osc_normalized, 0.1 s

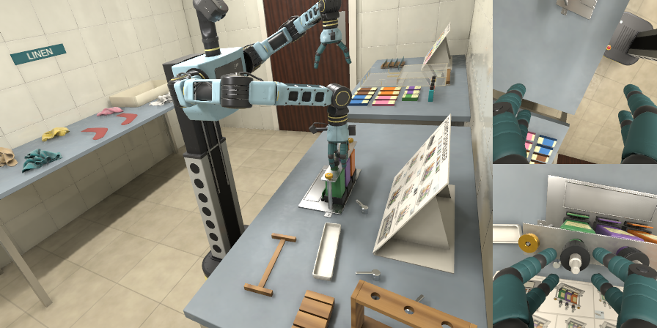R 572 -122 168, 0 0 -100, -16 99 0, 42, tips 19 -29 131, 19 29 131, -19 29 131, -19 -29 131. L 438 288 401, 0 0 -100, -93 -36 0, 112, tips 19 66 131, 19 -67 131, -19 -66 131, -19 66 131. Base. Camera 837 -1043 686, -51 73 -46, 86 49 -17

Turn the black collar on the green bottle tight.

[-0.016, 0.010, -0.001, -0.005, 0.002, 0.316, 0.25, 0.000, 0.000, 0.000, 0.000, 0.000, 0.000, 0.000, 0.000, 0.000, 0.000, 0.000, 0.000, 0.000, 0.000, 0.000, 0.000, 0.000, 0.000, -0.99, 0.000, 0.000, 0.000, 0.000, 0.000, 0.000, 0.000, 0.000, 0.000, 0.000, 0.000, 0.000, 0.000, 0.000, 0.000]
